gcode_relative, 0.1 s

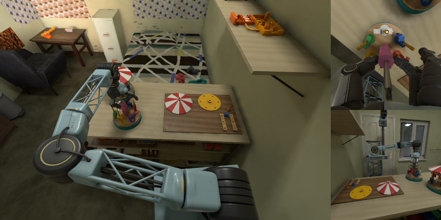R 651 435 172, 4 -2 -100, 64 -76 5, 33, tips 0 -29 176, 30 95 176, 0 27 178, -30 95 176. Camera 15 198 898, 61 -5 -79, -8 -100 0

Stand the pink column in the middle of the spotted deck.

G91 G1 X0.0 Y-0.4 Z-0.1 A0.0 B0.0 C0.0 S35.9
M100 (thumb) 0.0 -1.1 0.4
M100 (middle) 0.0 1.5 -0.9
